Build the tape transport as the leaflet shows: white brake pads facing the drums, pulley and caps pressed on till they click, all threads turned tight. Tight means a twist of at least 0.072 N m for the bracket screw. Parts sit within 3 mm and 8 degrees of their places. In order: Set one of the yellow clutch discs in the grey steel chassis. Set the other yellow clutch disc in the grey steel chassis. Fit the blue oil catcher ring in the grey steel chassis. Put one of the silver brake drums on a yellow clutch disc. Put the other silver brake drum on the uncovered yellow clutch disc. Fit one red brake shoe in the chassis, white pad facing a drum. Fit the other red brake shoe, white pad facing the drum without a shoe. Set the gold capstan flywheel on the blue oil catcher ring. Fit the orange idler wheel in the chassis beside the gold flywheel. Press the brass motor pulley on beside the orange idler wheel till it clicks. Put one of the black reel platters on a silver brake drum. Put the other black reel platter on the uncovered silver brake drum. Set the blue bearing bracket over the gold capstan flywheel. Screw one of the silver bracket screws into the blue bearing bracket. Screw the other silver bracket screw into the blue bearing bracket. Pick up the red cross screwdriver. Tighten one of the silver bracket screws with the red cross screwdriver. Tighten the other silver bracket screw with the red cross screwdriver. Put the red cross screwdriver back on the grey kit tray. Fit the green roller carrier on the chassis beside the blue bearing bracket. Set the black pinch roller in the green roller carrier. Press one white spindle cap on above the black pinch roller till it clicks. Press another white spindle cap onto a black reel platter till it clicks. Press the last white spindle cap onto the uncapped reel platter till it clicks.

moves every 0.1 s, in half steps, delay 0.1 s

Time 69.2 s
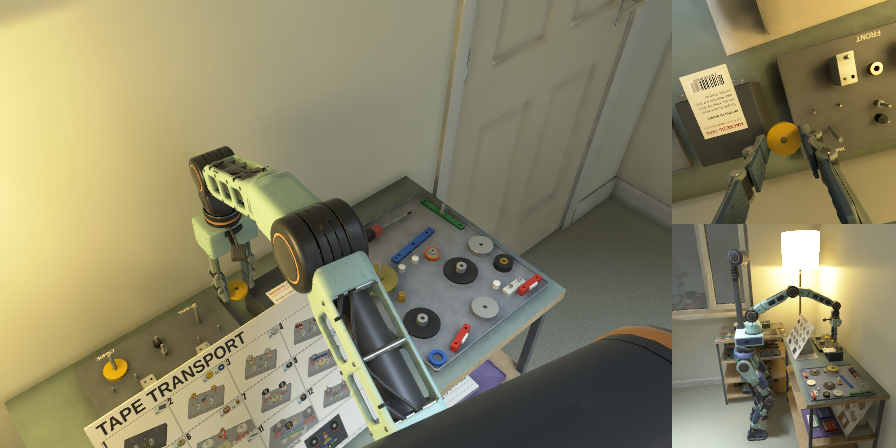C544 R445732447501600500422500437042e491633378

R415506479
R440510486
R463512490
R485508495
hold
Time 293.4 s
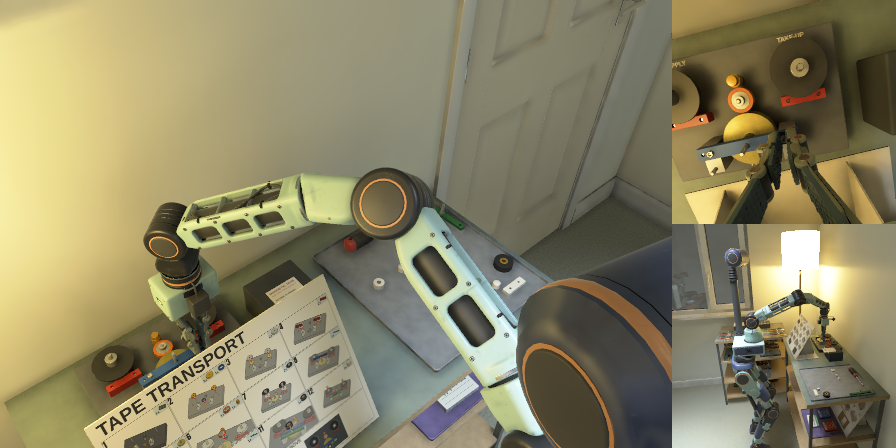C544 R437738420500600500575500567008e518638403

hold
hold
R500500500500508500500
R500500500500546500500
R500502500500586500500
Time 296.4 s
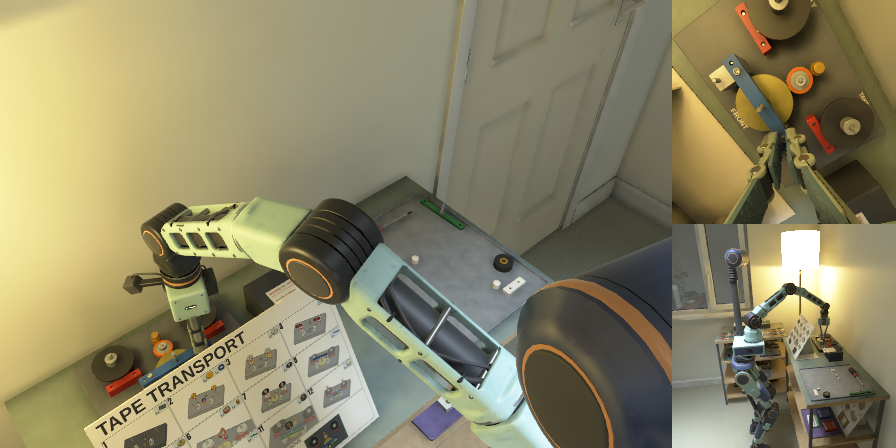C544 R437738421500600500484500599008e497628371

R500500500500600500510
R500500500502562501507
R500500500502522501500
hold
R500502500500492500500
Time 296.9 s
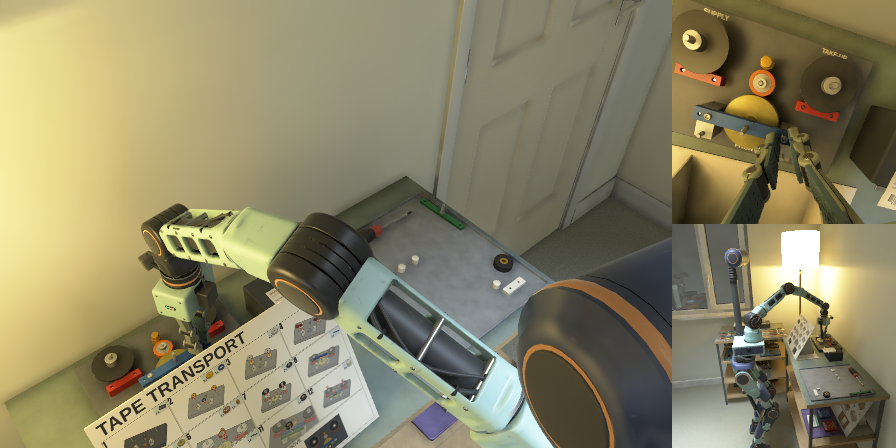C544 R437738421500600500532500595015e495628367

R500502500500454500500
R500502500501414498500
R502502501501396498500
R502502501500392500500
R502502501500390500500
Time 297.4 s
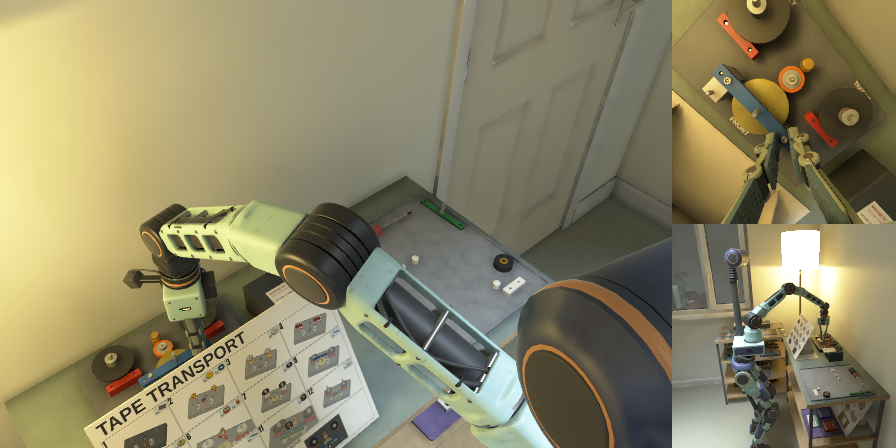C544 R437738420500600500459500591015e498627372

R501502503501392498500
R499502502501390498500
R499502502500390500500
R500502500500392500500
R500502500500392500500
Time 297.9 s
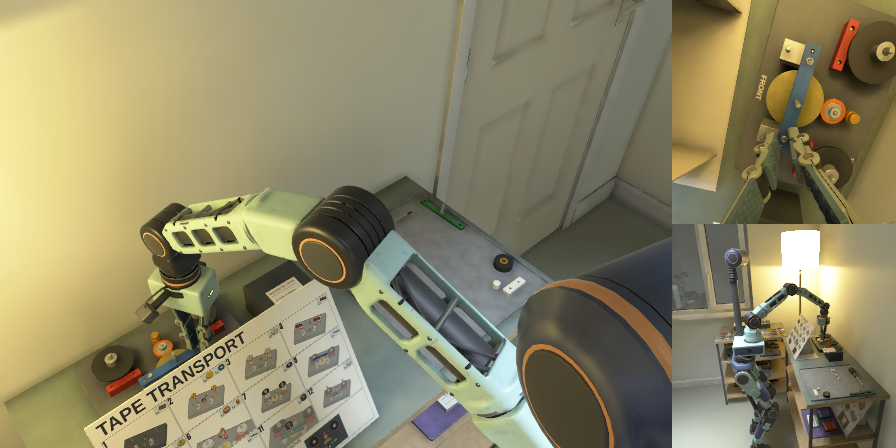C544 R437738420500600500401500511015e502627378

R499502502500394500500e519504531
R499502502500392500500
R500502500500392500500
R498502499500392500500
R499502502501392498500
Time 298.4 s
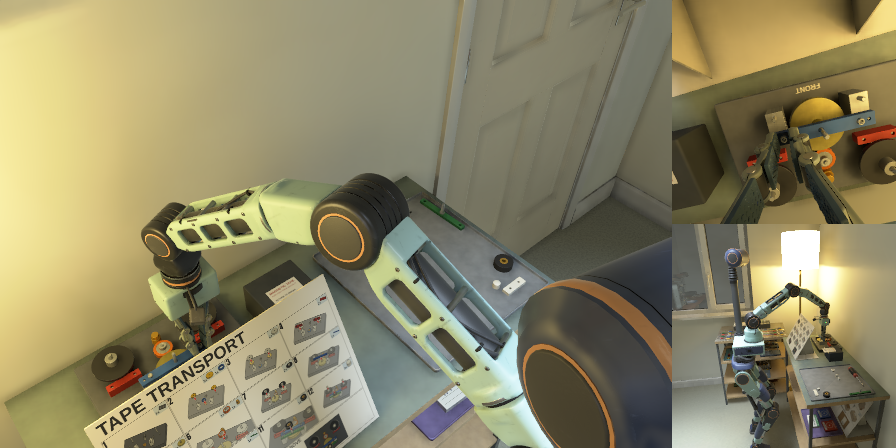C544 R437738420500600500439500421015e507628386

R499502502501392498500
R500502500500392500500
R501502498500392500500
R501502498500390500500
R500502500500392500500
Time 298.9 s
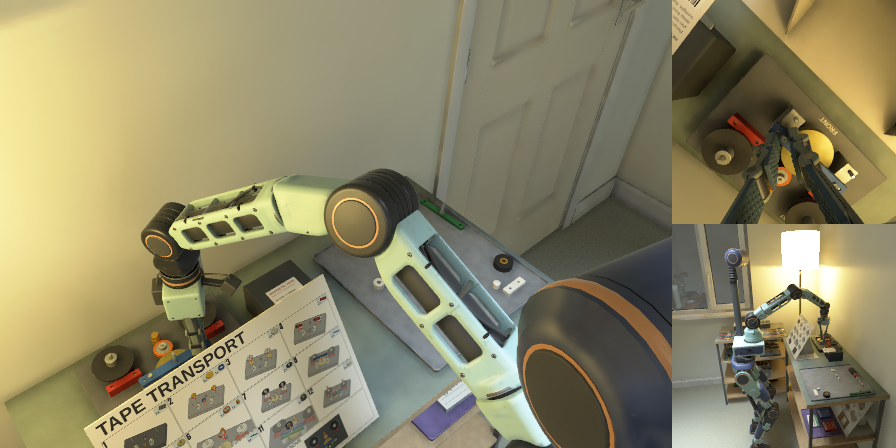C544 R437738420500600500537500407015e511630392

R502502501501394498500e516516527
R502502501501392498500
R499502502500390500500
R499502502500392500500
R500502500500392500500
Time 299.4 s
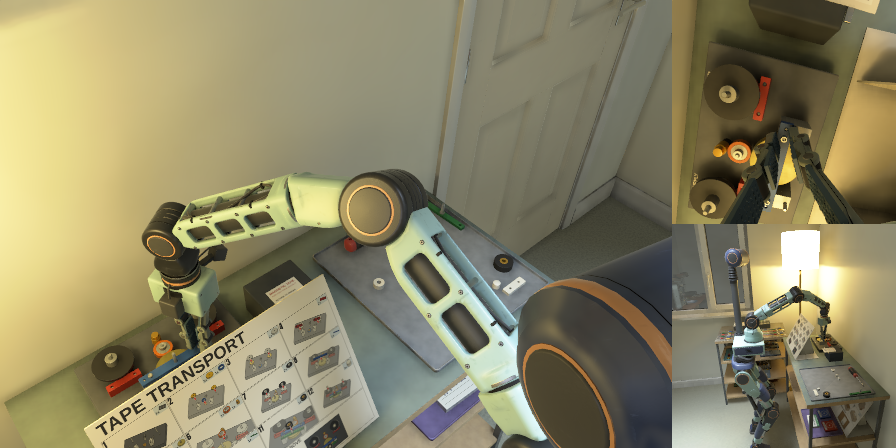C544 R437738420500600500599500483015e515634398

R500502500500392500500
R500502500500394500500
R500502500500400500500
R500502500500438500500
R500502500502478501500
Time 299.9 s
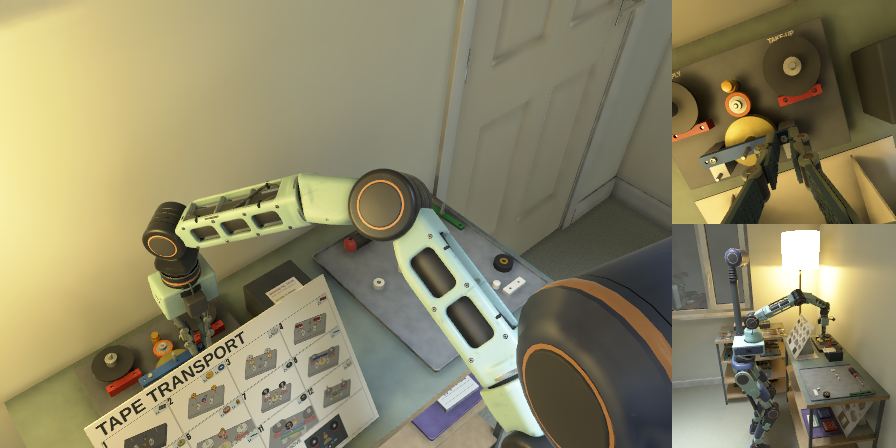C544 R437738421500600500576500565015e517638402

hold
R500502500500500500500
hold
hold
R500502500500500500493
R500502500500500500493
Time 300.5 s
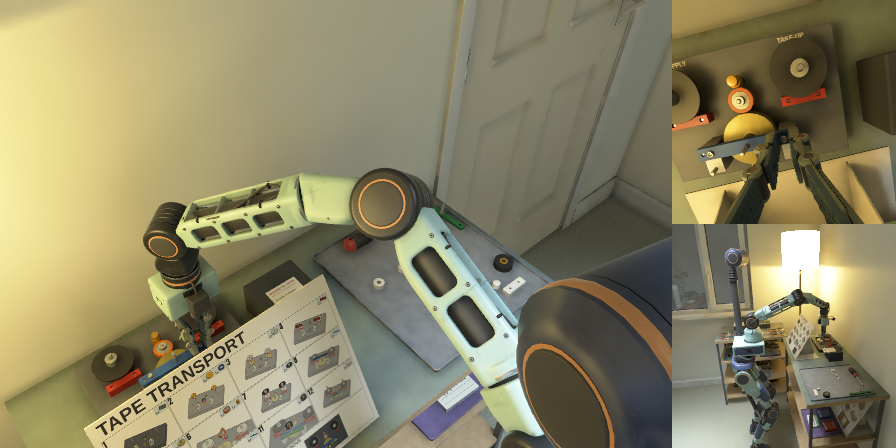C544 R437738420500600500575500567015e517638402

R500502500500502500493
hold
hold
hold
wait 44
R500502500500506500500
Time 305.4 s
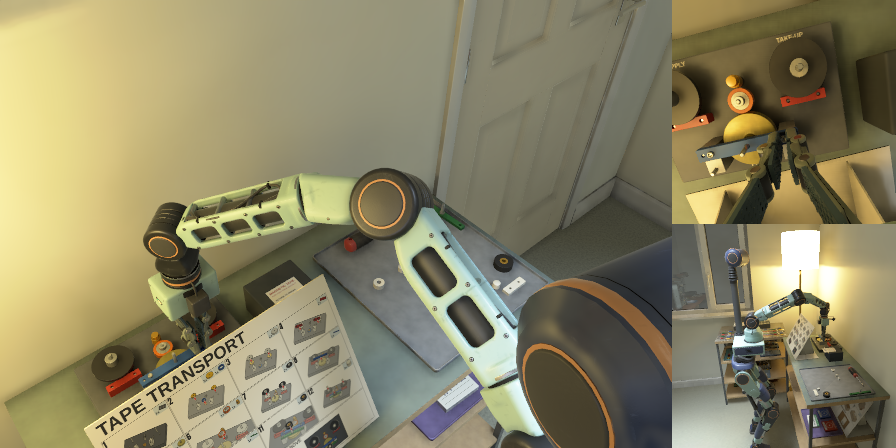C544 R437738420500600500575500566008e517638402

R500502500500544500500
R500502500500584500500e493492490
R500502500500602500500
R500502500500606500500
R500502500500606500500
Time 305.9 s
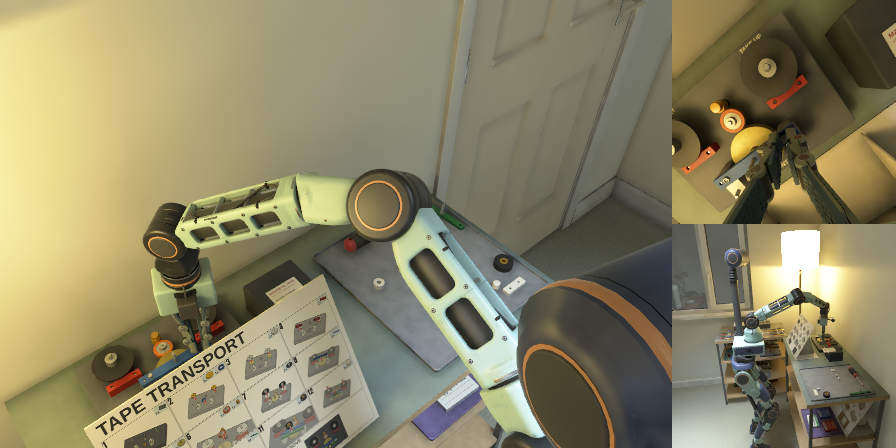C544 R437738420500600500600500510008e515635399

R500502500499606502500
R500502500500606500500
R500502500500606500500
R500502500500606500500
R500502500500606500500
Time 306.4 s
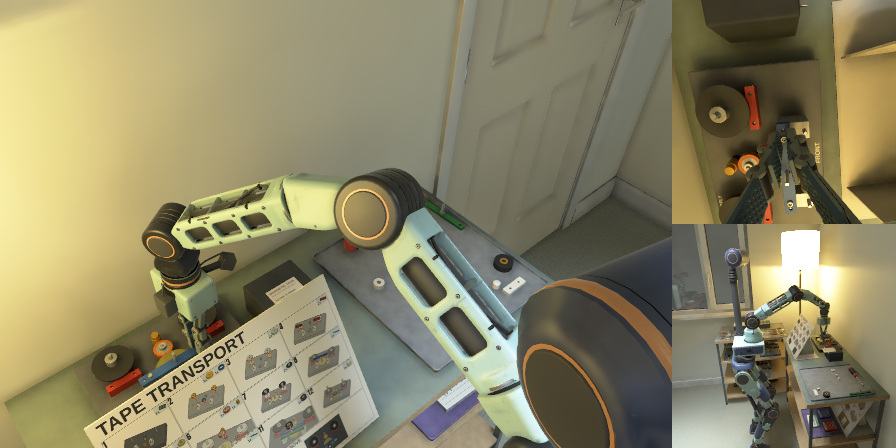C544 R437738420500600500561500421008e512631393

R500502500500606500500
R500502500500606500500
R500502500500604500500e488494483
R500502500500606500500
R500502500499606502500
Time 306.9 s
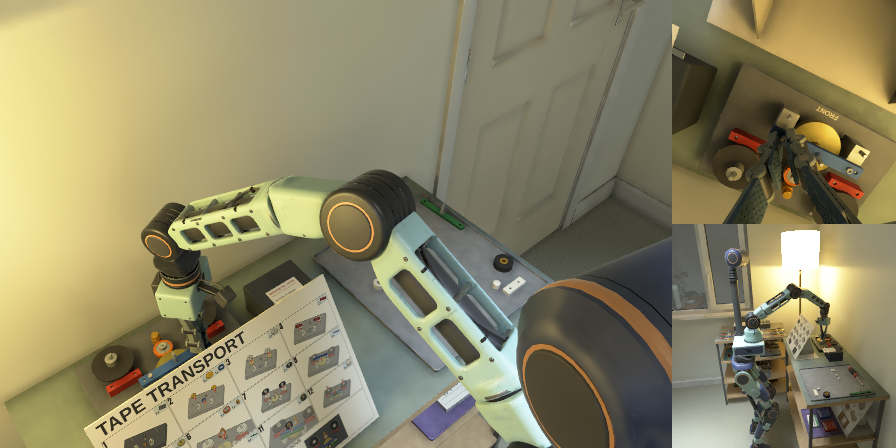C544 R437738421500600500466500406008e508628387

R500502500500606500500
R500502500500608500500
R500502500500606500500
R500502500500606500500
R500502500500606500500
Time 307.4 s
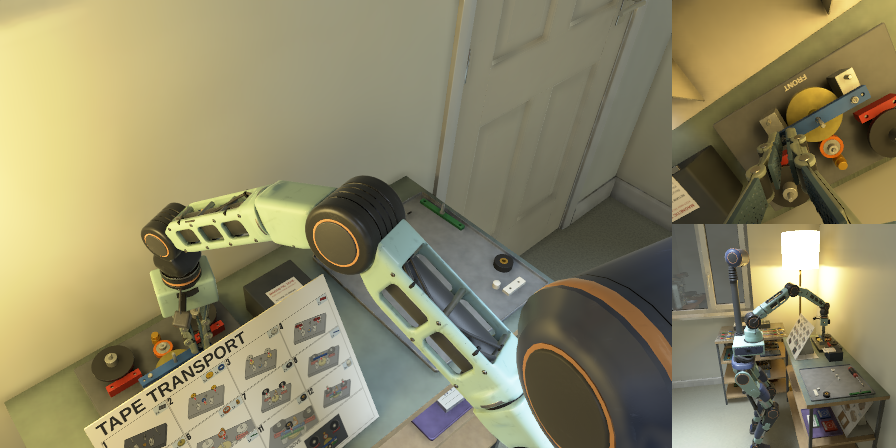C544 R437738421500600500402500479008e504627381

R500502500500606500500
R500500500500604500500
R500500500500604500500
R500500500500606500500
R500500500500608500500
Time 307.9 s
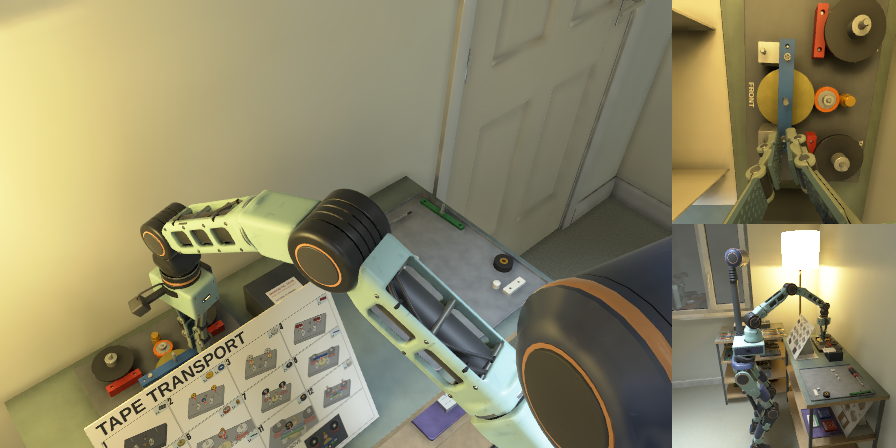C544 R437738421500600500430500571008e499627374

R500500500502606501500
R500500500502606501500
R500500500500598500507
R500500500500562500500
R500502500500520500500
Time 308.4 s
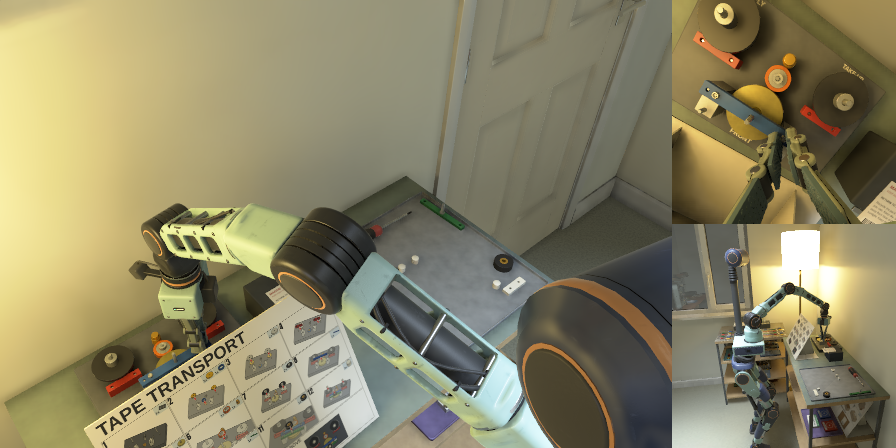C544 R437738421500600500517500599014e495628368

hold
hold
hold
R500484500
R503466503500498500525e514482502
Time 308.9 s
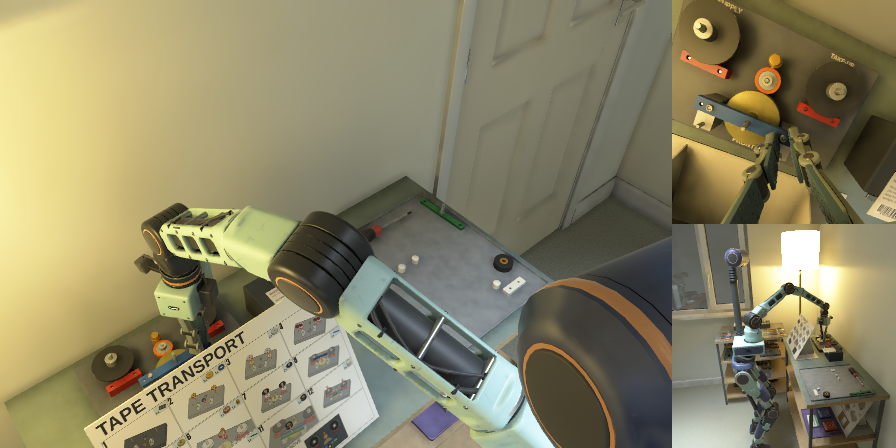C544 R437737421500600500521500598016e495628368

R520456523501492498500
R543458546500486496500
R560476565498482495500
R570492576499478493500
R573504580500474491500
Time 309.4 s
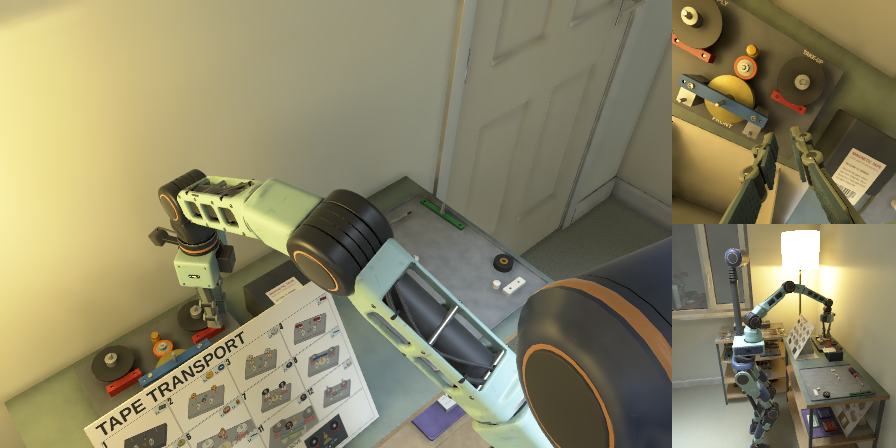C544 R449729434504600500507500600032e502624375

R572506577500474491500
R574506578502476492500
R574506578502476492500
R571504579501476494500
R571506579502476492500
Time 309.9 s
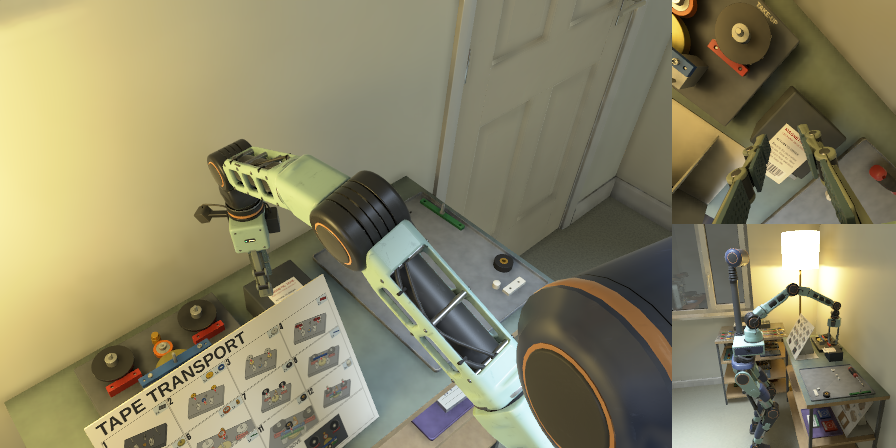C544 R469730456511599502483500599041e508628387

R574508578503476493500
R572506577503474493500
R573508580503474493500
R573514580503476493500
R570520576503476493500
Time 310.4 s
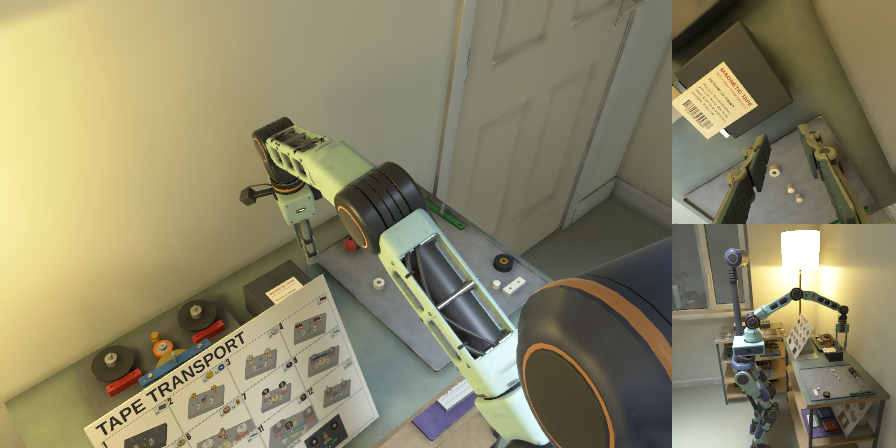C544 R488733478516598506460500592041e515635399

R570522576505476494500
R569528576505476494500
R569532576505476494500
R559534567505478494500
R549530556504482495500
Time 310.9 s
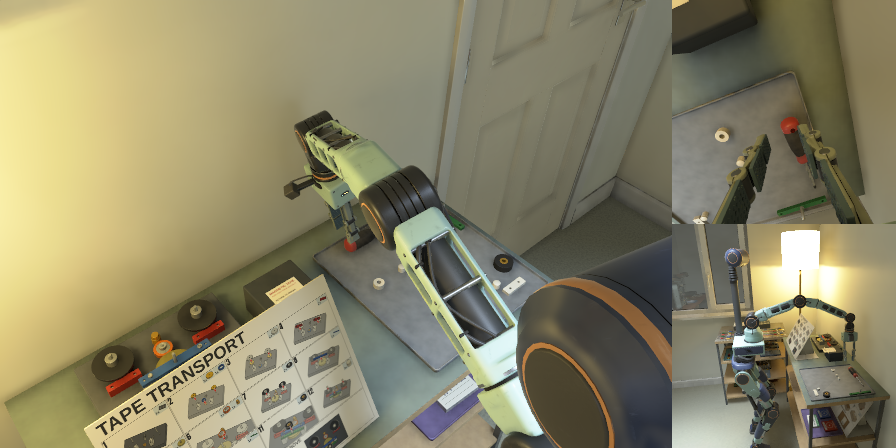C544 R507741498520597514441501580041e522646410

R535526538503488497500
R520520523
R508510510
hold
hold
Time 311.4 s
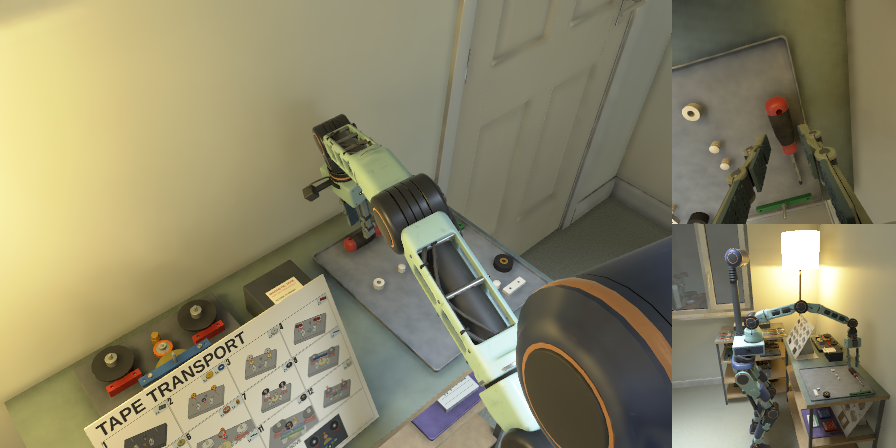C544 R512745504520597516436500577041e525652413

hold
R503516499
R506532501
R506544501
R502544501
R500534500
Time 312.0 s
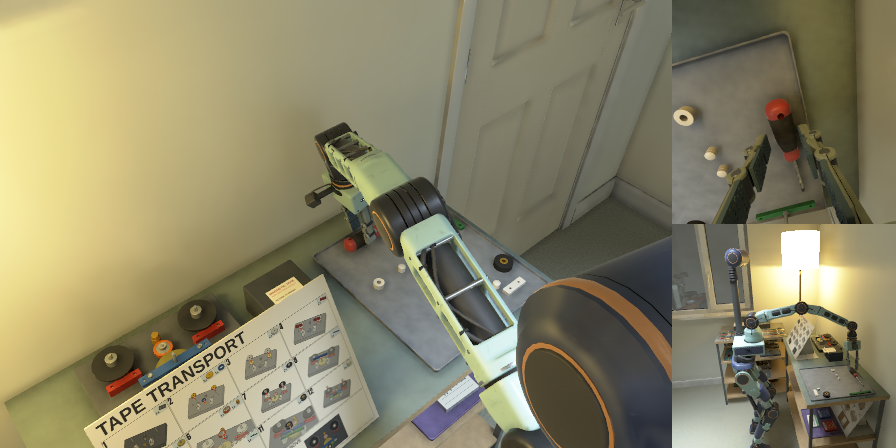C544 R513752504520597516437500577041e525656414

R499520502
R500510500
hold
hold
R500500500500500500484
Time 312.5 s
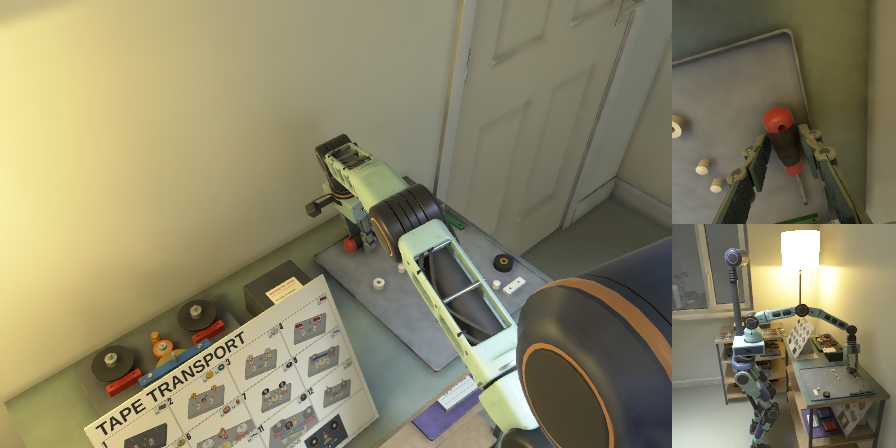C544 R513756504520597516437500577041e525657415

hold
hold
hold
hold
hold
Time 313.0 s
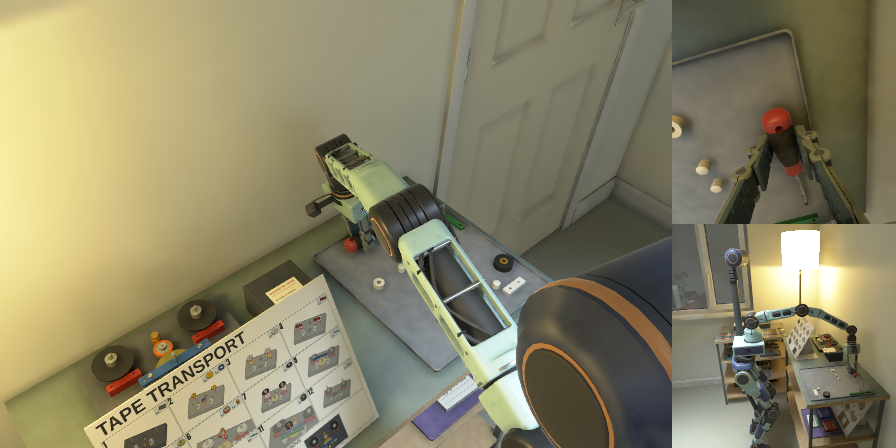C544 R513756504520597516437500577032e525657415

R500500500500500500490
hold
hold
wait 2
R500484500
R498466499
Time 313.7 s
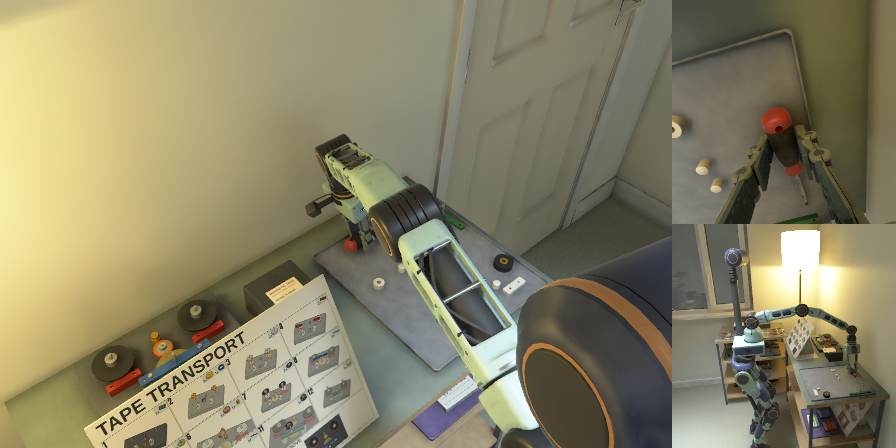C544 R513756504520597516437500577032e525657414

R494438495
R486420487498500504500
R470416469492500507500
R456426451488500512500
R442438440486500516500
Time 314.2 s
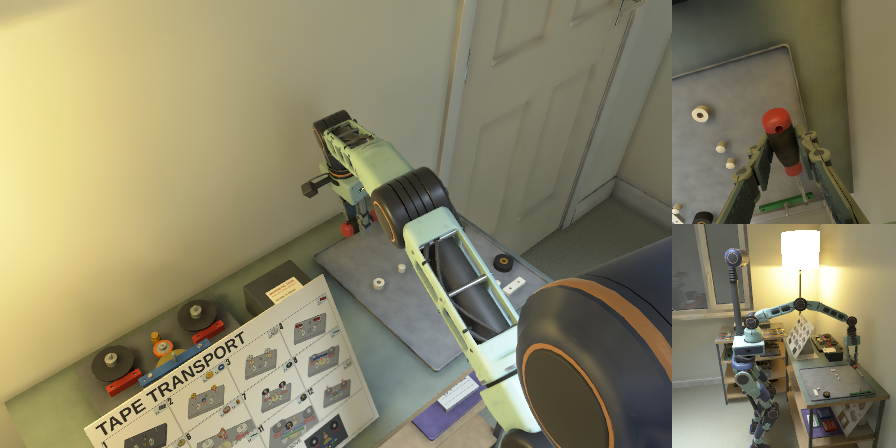C544 R509738499516598513436500577032e525642410

R436446433484498517500
R434454432484498517500
R434458432484498517500
R434460432484500517500
R435460435485500517500
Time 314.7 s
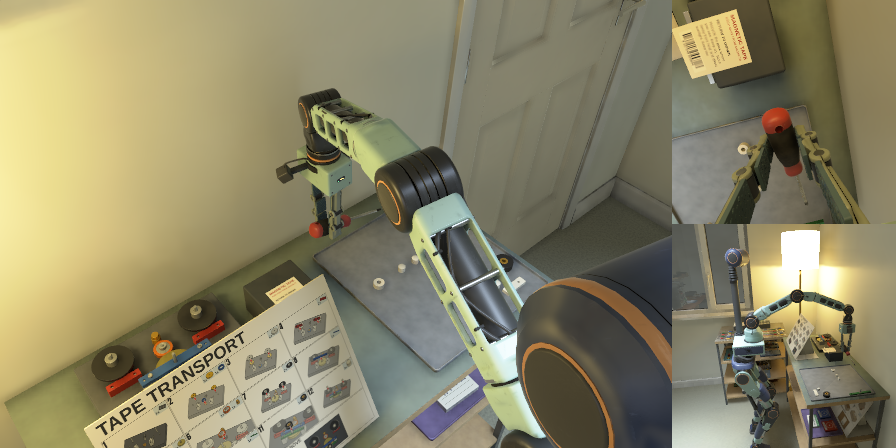C544 R491724481500600499435501576032e526631404

R437460436485498519500
R439460437484498517500
R440462439484498517500e510480492
R440464439485498517500e510480492
R442464440485498517500
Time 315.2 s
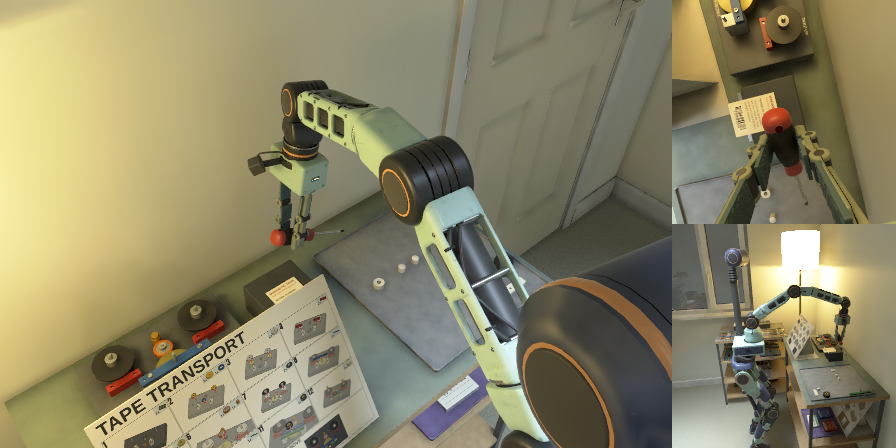C544 R474713463484598485434501575032e528623399

R440466439484500517500
R442468440484500517500
R444470441484498517500
R445472442485498517500
R444474444485498517500
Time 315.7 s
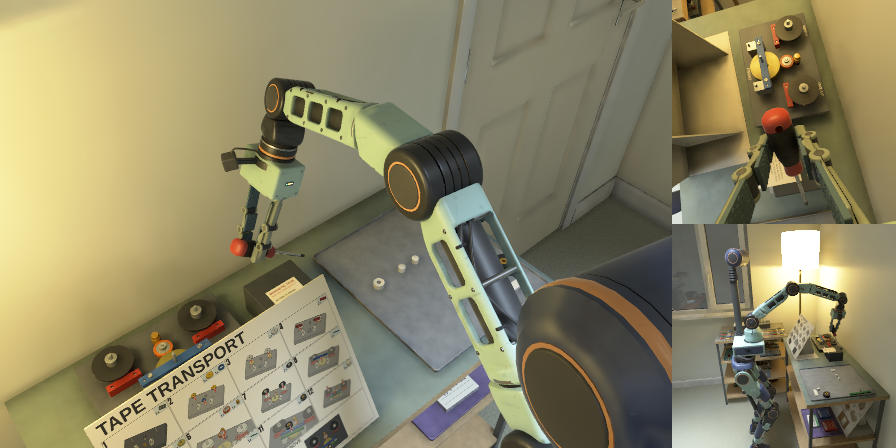C544 R458704447469591470433502574032e528620397

R444474445485498517500
R446476444484498517500
R448476445484498517500
R446476444483500518500
R445478446485500519500
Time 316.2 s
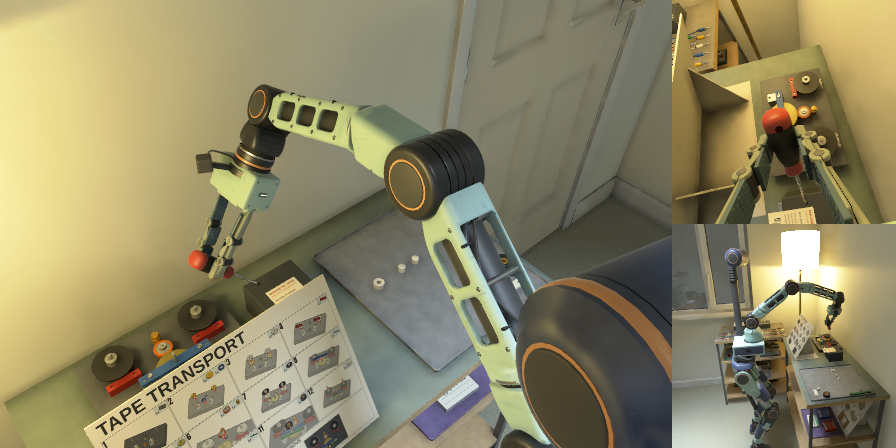C544 R443697431456579457432502573032e528619396

R447482447485498517500
R447482447484498517500
R447484447484498517500
R448486450485500517500
R449488448485500517500
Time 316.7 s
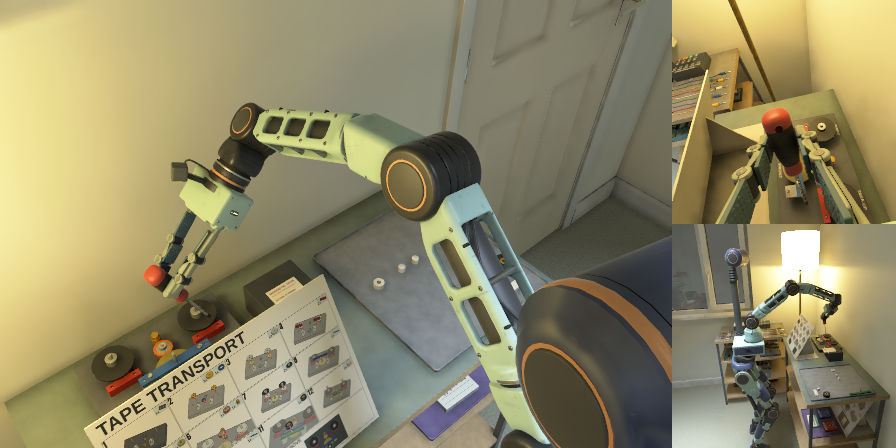C544 R429693416445564446431502572032e527620396

R449492448484498517500
R450496451484498515500
R457510460487500514500
R469522468491500509500
R483530484496500505500
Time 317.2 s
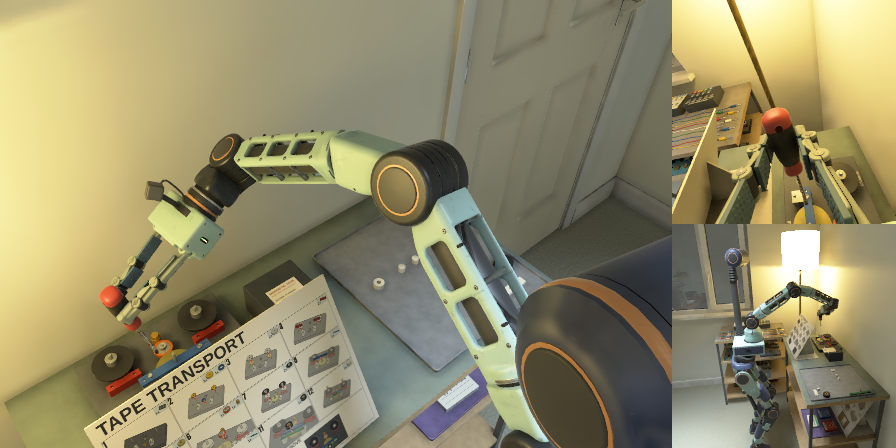C544 R416693403438548438430502571032e524625398

R494528493
R500518500
R502504501500500500500
R502500501
hold
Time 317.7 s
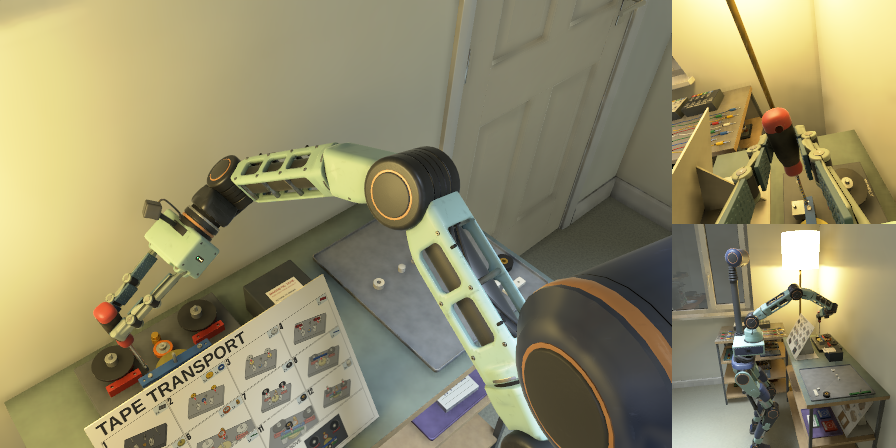C544 R414697402437546437430502571032e523627399

R500502500
R498508499
R496516500
R497518501
R500516500499500502500
R500512500
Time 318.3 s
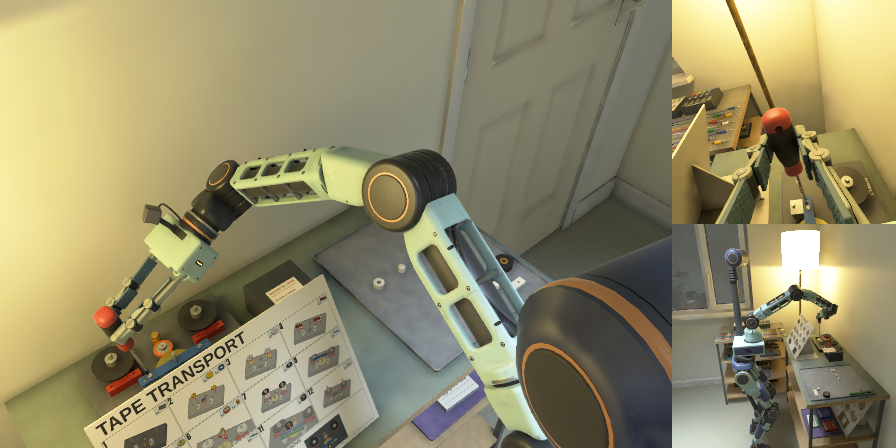C544 R414701402437546437430502571032e522630400

R500512500501500498500
R502512501510500487500
R505510504522500477500
R507508508527500471500
R507508510529500471500
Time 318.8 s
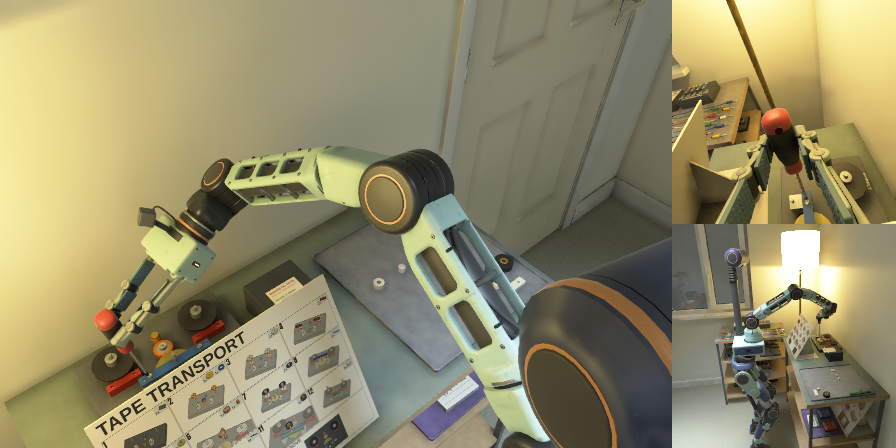C544 R414701401443557441430502571032e519625394

R503504508528500473500
R505502509528500473500
R506502507528500473500
R508504506528500473500
R508504506528500473500
